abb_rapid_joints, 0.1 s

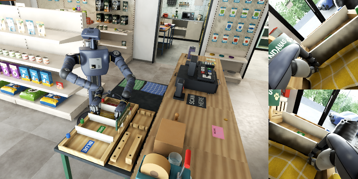R joints 89 13 -116 87 29 -83 135, 665 -68 53, 47 1 -88, 72 -58 38, 0, tips 15 34 125, 19 47 124, 6 45 63, -10 43 56, -22 42 51. L joints 63 17 -57 54 69 -34 -18, 767 63 52, 31 -21 -93, -73 58 -37, 0, tips 14 -39 126, 23 -49 125, 8 -50 126, -10 -43 56, -22 -42 51. Torso joints 634. Base. Camera 1810 -199 929, -82 31 -49, 33 94 5
T_ROB_R: MoveAbsJ [89.1,13.4,-116.2,87.3,28.9,-83.1,135.0], vmax, fine, tool0;
T_ROB_R: g_MoveTo 0.0;
T_ROB_R: Set_thumb [14.8,33.7,124.5];
T_ROB_R: Set_index [18.6,46.6,124.0];
T_ROB_R: Set_middle [6.3,45.0,62.7];
T_ROB_R: Set_ring [-9.8,42.8,55.5];
T_ROB_R: Set_little [-21.9,42.4,50.7];
T_ROB_L: MoveAbsJ [62.6,17.4,-57.4,53.7,69.1,-34.1,-18.0], vmax, fine, tool0;
T_ROB_L: g_MoveTo 0.0;
T_ROB_L: Set_thumb [14.1,-38.5,125.5];
T_ROB_L: Set_index [22.6,-49.4,125.2];
T_ROB_L: Set_middle [8.2,-49.5,126.0];
T_ROB_L: Set_ring [-10.0,-43.0,55.9];
T_ROB_L: Set_little [-21.9,-41.7,50.6];
Set_torso [633.7];
Set_base [0.0,0.0,0.0];

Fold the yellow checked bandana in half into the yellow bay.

T_ROB_R: MoveAbsJ [89.7,14.1,-115.5,88.3,29.2,-83.2,134.7], vmax, fine, tool0;
T_ROB_R: g_MoveTo 0.5;
T_ROB_R: Set_thumb [15.9,45.8,120.9];
T_ROB_R: Set_index [18.6,37.4,119.6];
T_ROB_R: Set_middle [6.3,45.0,62.6];
T_ROB_R: Set_ring [-9.9,43.0,55.3];
T_ROB_R: Set_little [-21.6,42.4,50.7];
T_ROB_L: MoveAbsJ [63.2,17.5,-57.3,54.0,68.8,-34.8,-17.3], vmax, fine, tool0;
T_ROB_L: Set_thumb [18.0,-65.8,114.4];
T_ROB_L: Set_index [19.8,-37.2,119.7];
T_ROB_L: Set_middle [5.4,-36.9,118.9];
T_ROB_L: Set_ring [-10.1,-43.3,55.8];
T_ROB_L: Set_little [-21.4,-41.4,50.8];
